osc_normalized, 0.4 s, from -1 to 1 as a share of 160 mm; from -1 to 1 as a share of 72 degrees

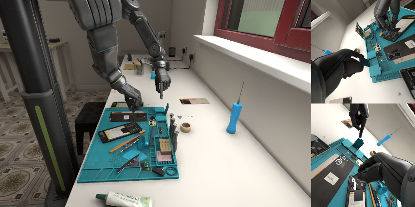R 274 -222 830, -3 2 -100, 98 -19 -4, 2, tips 11 32 105, 20 47 106, 5 46 105, -9 35 52, -18 34 47. L 421 -120 842, -6 0 -100, -13 99 1, 0, tips 28 -65 79, 24 -89 104, 5 -33 54, -8 -32 49, -18 -31 46. Base. Camera 189 -866 1180, 24 86 -45, 96 -26 2

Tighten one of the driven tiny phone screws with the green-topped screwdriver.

[-0.003, -0.013, 0.002, 0.000, 0.001, 0.274, 1.00, 0.000, 0.000, 0.000, 0.000, 0.000, 0.000, 0.000, 0.000, 0.000, 0.000, 0.000, 0.000, 0.000, 0.000, 0.000, 0.000, 0.000, 0.000, 0.000, 0.000, 0.000, 1.00, 0.000, 0.000, 0.000, 0.000, 0.000, 0.000, 0.000, 0.000, 0.000, 0.000, 0.000, 0.000, 0.000, 0.000, 0.000, 0.000, 0.000, 0.000]
